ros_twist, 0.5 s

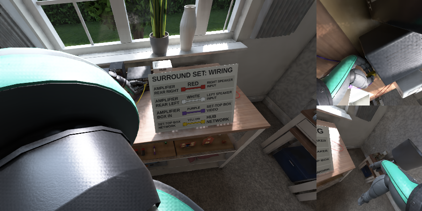R 534 -40 329, 0 0 -100, 100 0 0, 96, tips 15 -12 123, 21 106 124, 4 106 125, -13 107 122, -28 104 102. L 412 650 57, 93 -36 -8, 6 -7 100, 9, tips 16 -37 123, 23 -61 125, 6 -60 125, -10 -43 56, -22 -42 51. Base. Head 50 46. Camera 83 62 589, 39 54 -75, 76 -64 -6

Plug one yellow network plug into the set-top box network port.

right_twist: {linear: {x: 0.000, y: 0.000, z: 0.000}, angular: {x: 0.00, y: 0.00, z: 0.00}}
right_gripper: {position: 0.096}
right_thumb: {thumb_x: 0.000, thumb_y: 0.000, thumb_z: 0.000}
right_index: {index_x: 0.000, index_y: 0.000, index_z: 0.000}
right_middle: {middle_x: 0.000, middle_y: 0.000, middle_z: 0.000}
right_ring: {ring_x: 0.000, ring_y: 0.000, ring_z: 0.000}
right_little: {little_x: 0.000, little_y: 0.000, little_z: 0.000}
left_twist: {linear: {x: 0.007, y: 0.011, z: 0.001}, angular: {x: 0.00, y: 0.00, z: 0.00}}
left_gripper: {position: 0.000}
left_thumb: {thumb_x: 0.002, thumb_y: -0.022, thumb_z: -0.016}
left_index: {index_x: -0.002, index_y: 0.012, index_z: -0.005}
left_middle: {middle_x: 0.000, middle_y: 0.012, middle_z: -0.008}
left_ring: {ring_x: 0.001, ring_y: -0.001, ring_z: 0.000}
left_little: {little_x: 0.000, little_y: 0.000, little_z: 0.000}
cmd_vel: {linear: {x: 0.000, y: 0.000}, angular: {z: 0.000}}
head: {pan: 0.00, tilt: 0.00}
